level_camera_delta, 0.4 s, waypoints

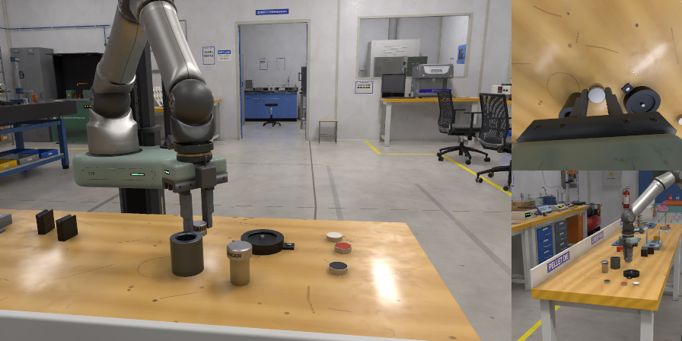R -111 256 713, 0 100 0, 76 0 65, 31. Base. Camera 315, 0 21 98, 100 1 0

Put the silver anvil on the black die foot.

R580490520500500500469 B500500500
